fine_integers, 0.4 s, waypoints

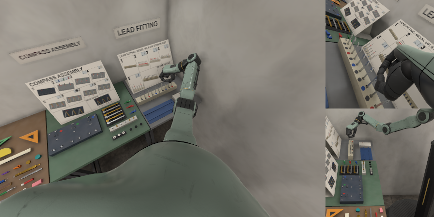R 751 165 904, -2 23 -97, 7 97 23, 0, tips 22 49 128, 26 62 129, 9 54 76, -13 51 68. Base. Head 14 56. Camera 97 17 1531, 54 14 -83, 25 -97 0
75126,16465,90371,-1050,-30936,-3641,0,2181,4946,12764,2602,6183,12907,852,5382,7646,-1348,5124,6830,0,0,0,2501,9802

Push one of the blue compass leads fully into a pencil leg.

73776,14669,92254,-886,-31993,-3909,48,2294,5178,12571,2580,6049,12818,853,5382,7947,-1350,4982,7272,-21,2,-1,2470,9799
